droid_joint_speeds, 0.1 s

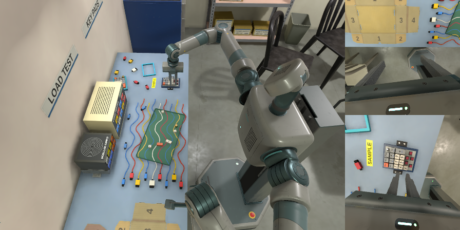R joints 63 90 -66 117 -91 87 -56, 419 -547 58, 0 1 -100, -99 13 0, 22. L joints 115 64 -85 125 -65 106 -115, 429 335 274, 0 0 -100, 0 -100 0, 128. Torso joints 697. Base. Camera 512 476 1119, -5 -58 -81, -100 10 -1

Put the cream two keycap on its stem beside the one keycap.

[0.53, -0.46, -0.47, 0.15, -0.08, 0.14, 0.50, 0.83, -0.02, 0.01, -0.01, 0.02, -0.02, -0.02, 0.00, 0.00, 0.010, 0.000, 0.000, 0.00]
